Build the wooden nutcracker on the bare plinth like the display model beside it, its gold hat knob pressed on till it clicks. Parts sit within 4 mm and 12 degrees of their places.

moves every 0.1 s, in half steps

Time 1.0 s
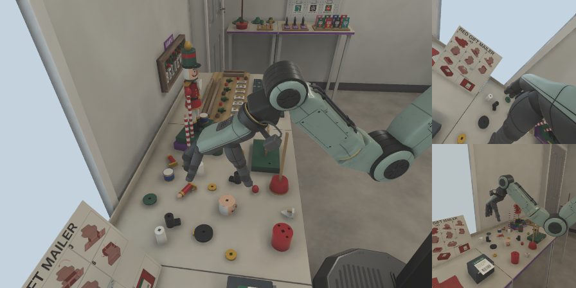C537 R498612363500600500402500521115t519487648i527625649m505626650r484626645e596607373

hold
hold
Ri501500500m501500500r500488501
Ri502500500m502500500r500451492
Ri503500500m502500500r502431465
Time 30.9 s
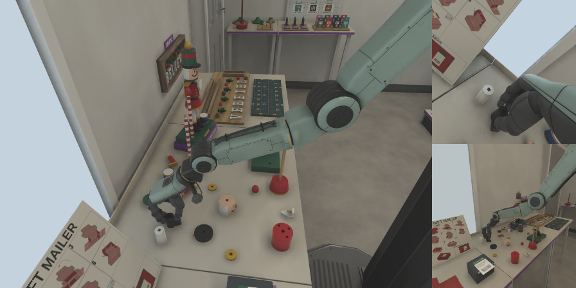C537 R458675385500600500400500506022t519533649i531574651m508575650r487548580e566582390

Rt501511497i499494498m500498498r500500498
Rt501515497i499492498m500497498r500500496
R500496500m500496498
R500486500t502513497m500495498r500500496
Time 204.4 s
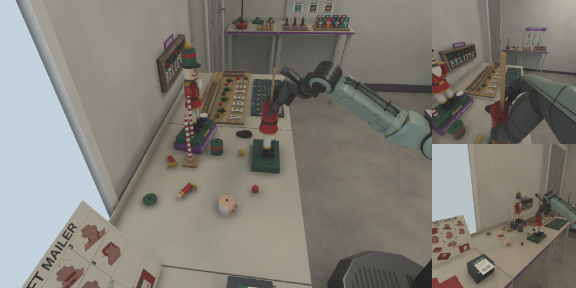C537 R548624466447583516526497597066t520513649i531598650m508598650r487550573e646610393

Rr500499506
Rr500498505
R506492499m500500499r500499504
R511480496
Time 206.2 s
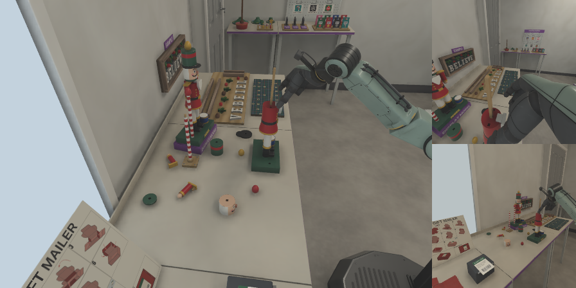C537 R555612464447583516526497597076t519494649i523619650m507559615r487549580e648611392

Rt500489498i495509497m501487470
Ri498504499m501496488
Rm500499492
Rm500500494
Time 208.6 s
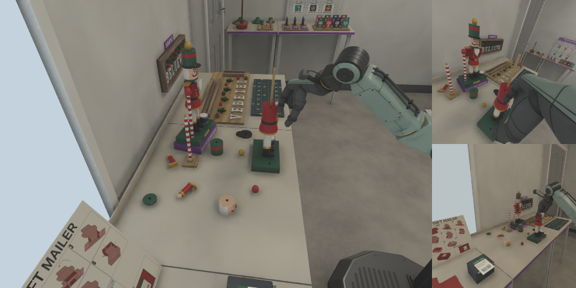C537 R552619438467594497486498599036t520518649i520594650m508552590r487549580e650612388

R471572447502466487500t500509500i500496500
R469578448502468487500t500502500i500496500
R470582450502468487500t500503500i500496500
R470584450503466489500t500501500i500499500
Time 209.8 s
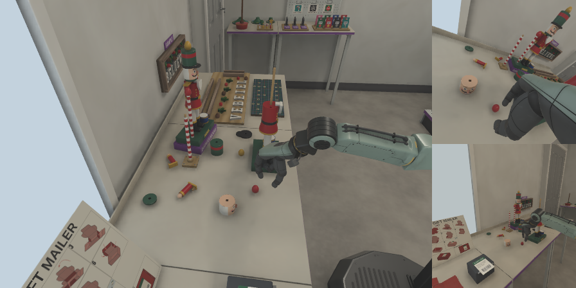C537 R539662412494600494432500573022t519528648i520586650m508552589r487548580e651612383

hold
hold
B503500500
B509500500
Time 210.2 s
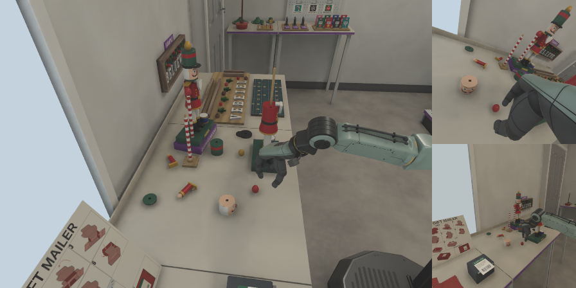C537 R539662412493600494432500573022t519527648i520586650m508552589r487548580e651612383

B519500500
R496502500 B529500500
B538500500
B546500499
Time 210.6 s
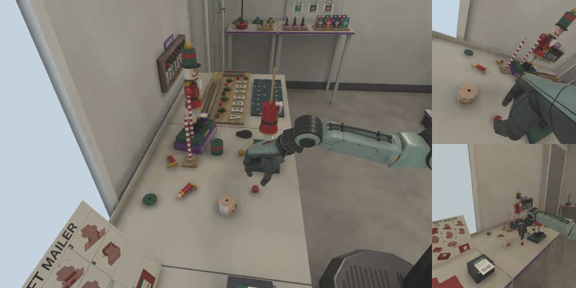C537 R527661414493600494432500573022t519527648i520586650m508552589r487548580e640612386

B551500499
B555500499
B558500500
B559500500
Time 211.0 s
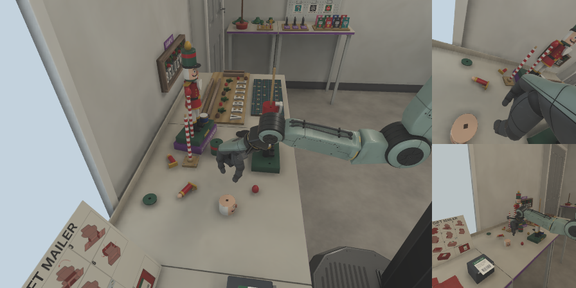C537 R504661419493600494432500574022t519527648i520586650m508552589r487548580e616612391

B557500500
B554500499
B549500499
B543500500
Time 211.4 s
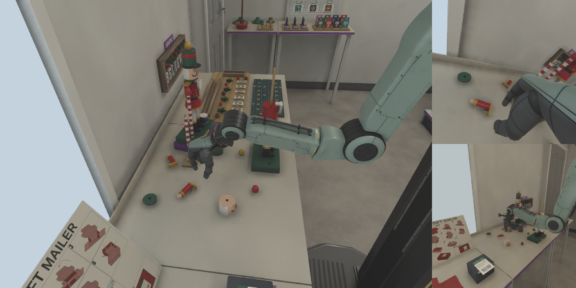C537 R480662425493600494432500574022t519527648i520586650m508552589r487548580e592612396

B536500500
B527500500
B517500500
B507500500
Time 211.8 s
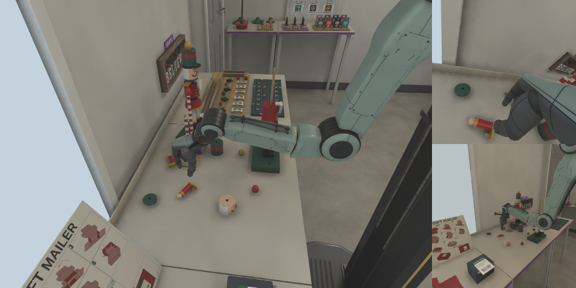C537 R467662427494600494432500574022t519527648i520586650m508552589r487548580e580612399

hold
hold
hold
hold
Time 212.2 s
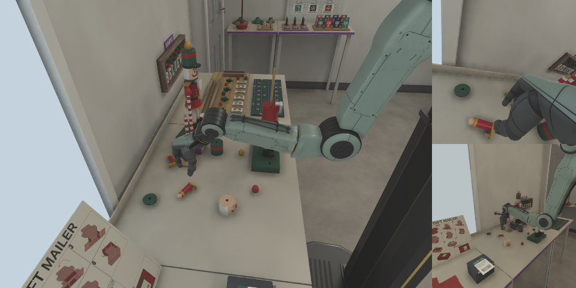C537 R468661427493600494432500574022t519527648i520586650m508552589r487548580e580612399

hold
hold
hold
R499508494502496499500
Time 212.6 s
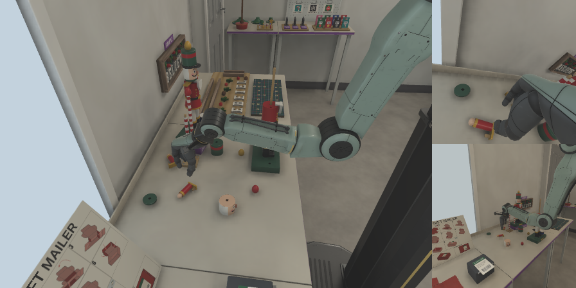C537 R468662427493600494432500574022t519527648i520586650m508552589r487548580e580612399

R496520489504492498500
R495532482504486495500
R495538478504480495500
R496538480506480494500
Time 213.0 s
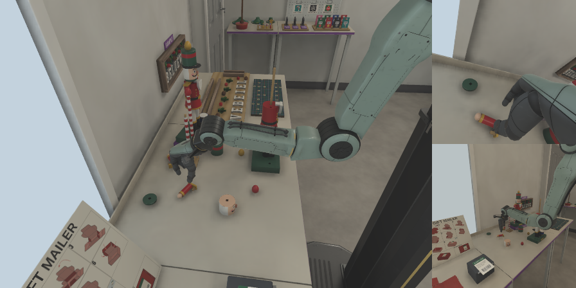C537 R466668424497600496425500566022t519527648i520586650m508552589r487548580e580612398

R497534486507482496500
R498524492505484497500
R500514496502490499500
R499506498500496500500
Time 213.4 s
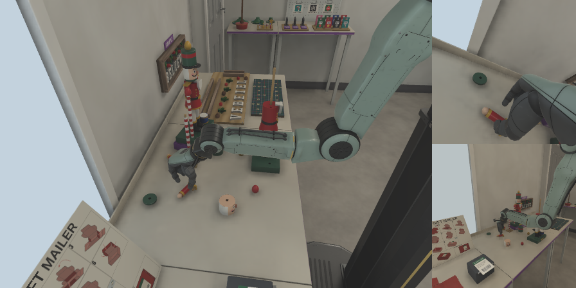C537 R466674422500600500418500557022t519527648i520586650m508552589r487548580e579612398

hold
hold
R503506496500498500500
R505514493
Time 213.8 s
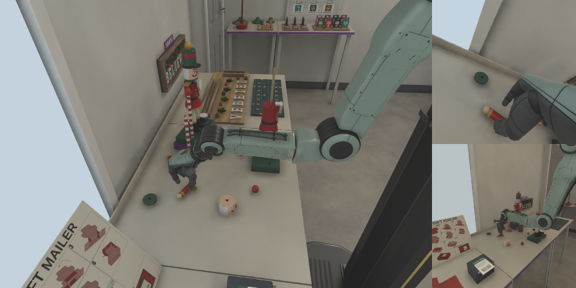C537 R466675421500600500417500556022t519527648i520586650m508552589r487548580e579612398

R505522493
R503524496
R500522500
R500518500
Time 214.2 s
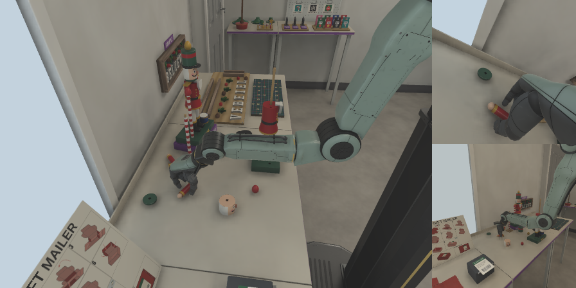C537 R467680420500600500417500556022t519527648i520586650m508552589r487548580e580612398

R500510500
hold
R500500500
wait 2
Rt500501500i500497500
Rt500505500i501494500
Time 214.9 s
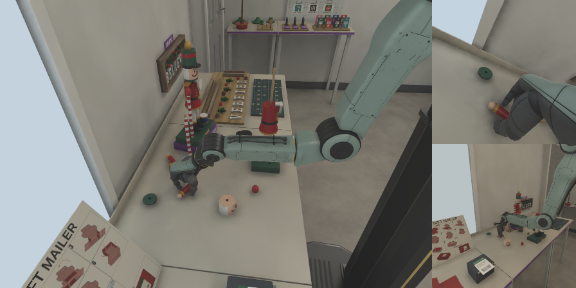C537 R467681420500600500417500556022t519528648i520585650m508552589r487548580e579612398

Ri501494500
Rt500504500i501494500
Rt500503500i500494500
Rt500503500i500494500
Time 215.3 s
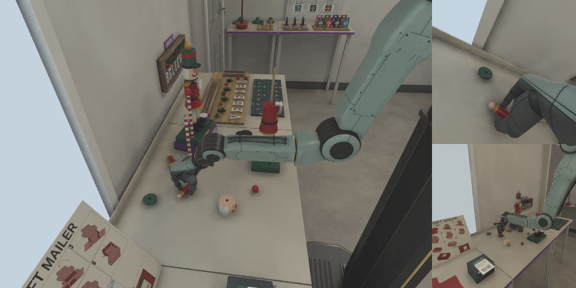C537 R467681420500600500417500556013t520533648i521578650m508552589r487548580e579612398

Rt500503500i501494500
Rt500504500i501494500
Rt500504500i501494500
Rt500501500i500497499
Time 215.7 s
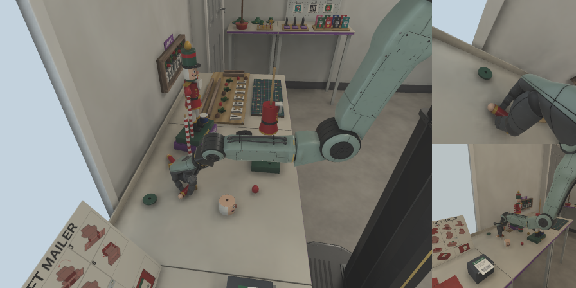C537 R467681420500600500417500556007t520536649i521572651m508552589r487548580e579612398

Rt500504499i501494498m500500499r500500499
Rt500508498i501491497m500500496r500500496
R500498500t501510497i502490496
R500490500t501511497i502489496m500500496r500500496
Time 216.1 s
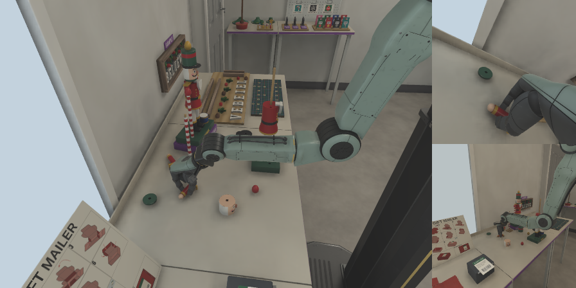C537 R467681420500600500417500556006t519536649i522570650m508553586r487548576e579612398

R500480500m500500496r500500497
R500476500i501490497m500500496r500500497
R501476502m500500496r500501497
R505484502500508500500
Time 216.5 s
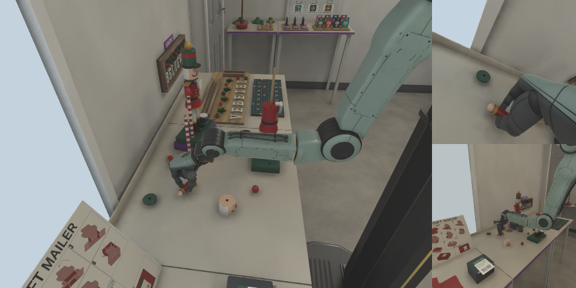C537 R467676420500600500417500556006t519536648i521571650m508553581r487549572e580612398

R509490500498518501500m500500496r500501497
R514494497498526501500
R517496498500532500500i502489497m500501497r500501497
R517502498502536499500
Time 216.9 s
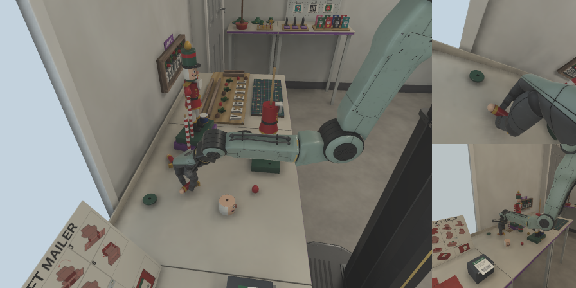C537 R470674420499600499429500571006t519536648i521571650m508553577r487550569e581613397

R512506498502538499500
R510508497501536497500m500500499r500501499
R511510499501536497500
R507508501502534499500
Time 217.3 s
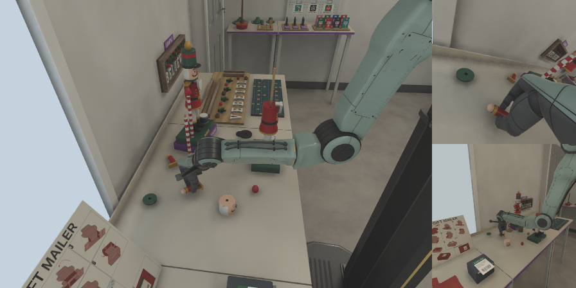C537 R473676420499600500452500588007t519536648i522570650m508554576r486551567e577612395

R505508502502530499500
R503506501499522498500
R501502502499514498500
hold
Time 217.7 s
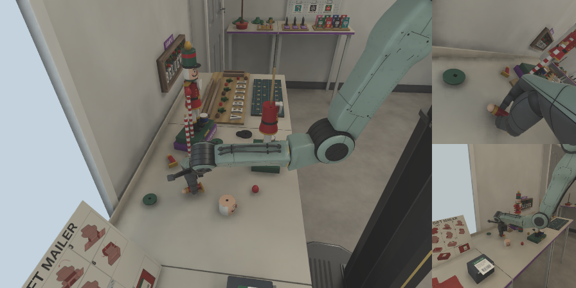C537 R474677420500600500468500595007t519536648i522570650m508554576r486551567e573610394

hold
R500508500500504500500
R498516501500510500500
R496518502501510497500
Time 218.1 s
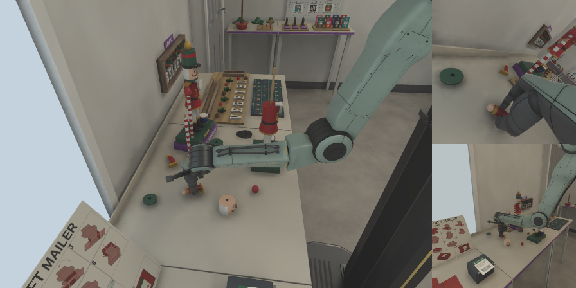C537 R473679420500600500472500596007t519536648i522570650m508554576r486551567e571610394

R497514504501508497500t502511498
R499508503
hold
hold
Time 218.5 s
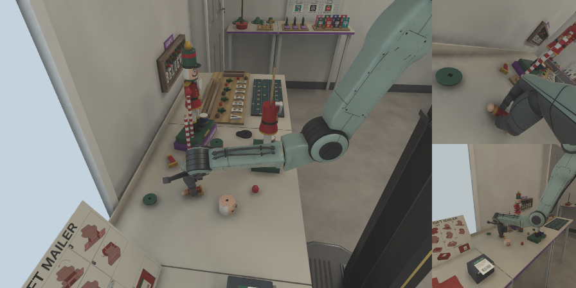C537 R473681421501600501476500597007t519536649i522570650m508554576r486551567e569609394

Rt501505499i500495499
Rt500499500i500499500
Ri500501500
hold
Rt500500499i500501500
Rt500499500i500502500
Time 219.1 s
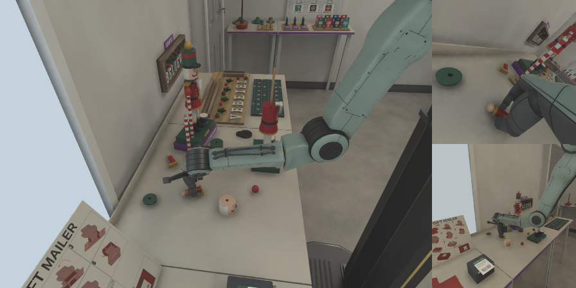C537 R473681421501600501476500597010t519533649i522571650m508554576r486551567e569609394

Rt500495500i499507500m500500501r500500501
Rt500492500i498513500m500500502r500498506
Ri498514500m500499508r500499506
Rt501495499i498512499m500499506r500499507
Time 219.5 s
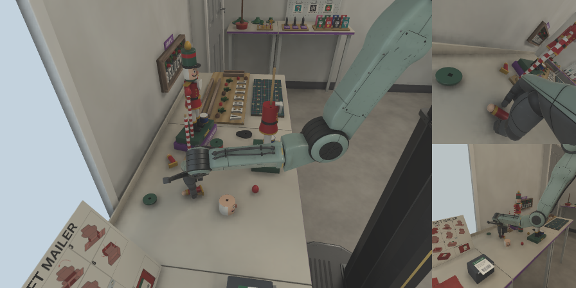C537 R473681421501600501476500597023t519526649i520583650m508553581r487550573e569609394

Rt501500500m500497506r500499506
Rt500504500i499503500m500500507r500499506
Ri500498501
Rt500504500
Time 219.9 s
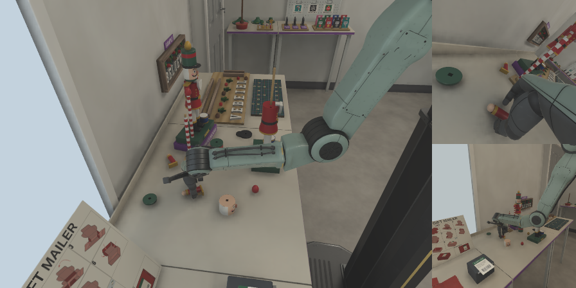C537 R473681421501600500476500597022t519529648i519588650m508552589r487549580e569609394

R500502500i500496500
Rt500499500i500498500
Rt500503499i501495499r500500499
Rt500507499i501492499m500500497r500500496
Rt501509498i502490498m500500496
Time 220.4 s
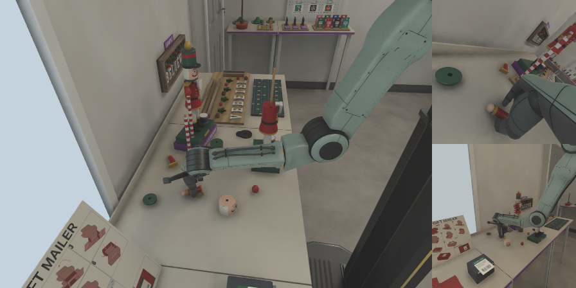C537 R473681421501600501476500597016t520533648i520583649m508552588r487549578e569609394

Rt501507499i501492499m500500496r500500496
Rt500505499i500494499m500500496r500500497
Rt499492502i498506502m500500503r500500504
R500494500t499491502i499508502m500500503
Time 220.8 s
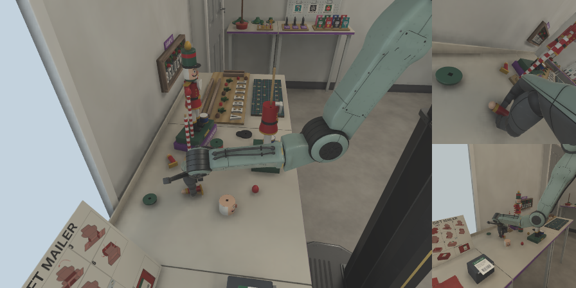C537 R473681421501600501476500597008t520537647i521577649m508552584r487549575e569609394

R500484500t499492502i498508502
R500476500t500497500i500502500m500500503
R500474500i500499500
R500482500t500501500
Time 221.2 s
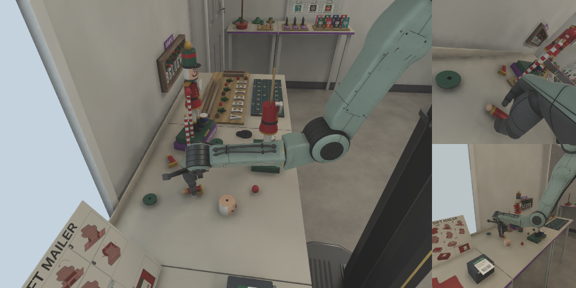C537 R473677421501600501476500597019t519530649i520584650m508552589r487549579e570609394

Ri500498500
R500498500
hold
hold
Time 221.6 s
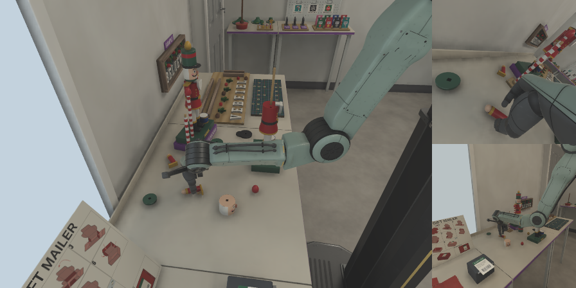C537 R473676421501600501476500597017t519531649i520582650m508552589r487549579e570610394

R500496500499496503500t500497500i499502500
R500490500499490503500t500494500i499506500
R501486502498484505500t500491500i499509500
R503486501498478508500t500490500i500510500
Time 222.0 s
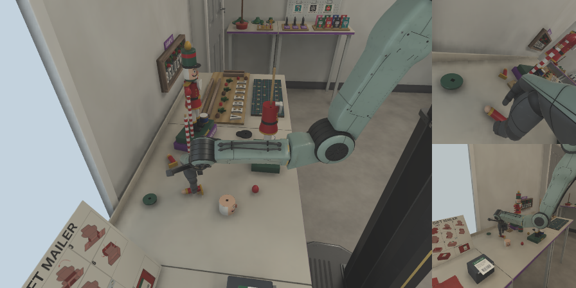C537 R473673421498600500467500594028t519523649i519590651m508552589r487549579e573611395

R504488503496472509500t500489500i500510500
R504490503494468510500t500489500i500510500
R503492505493468513500t500489500i500511500
R503492505492468514500t500489500i500511500
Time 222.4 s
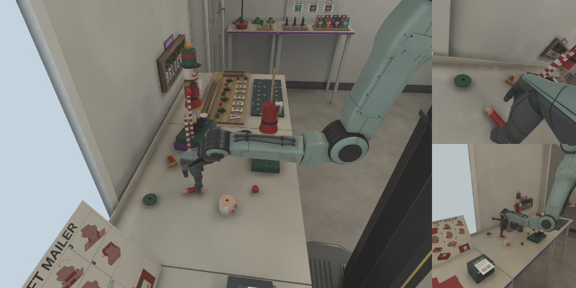C537 R473671421491599494445500584049t519509649i519604651m508552589r487549579e584613396

R503494505491468512500t500491499i500509499
R502496508491468512500
R500498509489470513500t500497500
R500500509488470511500
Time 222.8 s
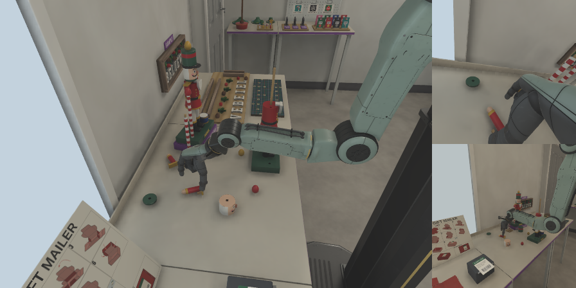C537 R473670422485597483427500568060t519502648i519610650m508552589r487549580e591614397

R500502509488468511500
R499500510487468509500
R499502510486470508500
R498502508484470509500
